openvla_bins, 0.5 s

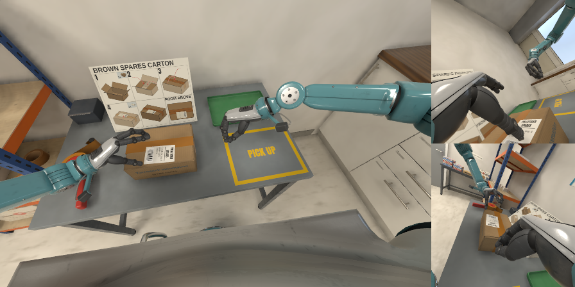R 43 -16 528, -27 72 65, -92 -38 4, 0, tips 15 41 124, 21 51 125, 4 49 125. L -247 23 529, 74 4 68, -37 86 35, 94, tips 15 7 124, 21 -101 126, 4 -101 125. Base. Head -8 57. Camera 644, 0 -55 -84

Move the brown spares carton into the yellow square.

106 136 119 119 137 166 0 128 128 128 128 128 128 128 128 128 86 132 130 84 113 98 251 128 128 128 128 128 128 128 128 128 128 128 128 128 128
